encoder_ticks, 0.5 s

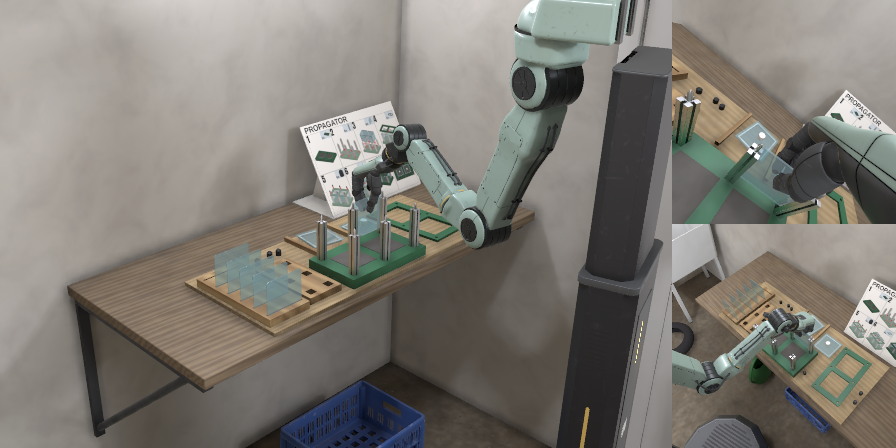R joints 30 16 102 9 -80 -14, 614 -247 1003, 2 -3 -100, 97 -24 3, 0, tips 19 47 149, 31 64 150, 8 64 150, -13 51 68. Torso joints 770. Base. Camera -383 1640 1913, 46 -79 -41, -86 -50 0
2385,2226,3212,2149,1136,1883,0,19,47,149,31,64,150,8,64,150,-13,51,68,770,0,0,2048

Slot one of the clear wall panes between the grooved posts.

2386,2213,3186,2150,1175,1877,0,19,46,149,31,65,149,8,65,150,-13,50,68,770,0,0,2048
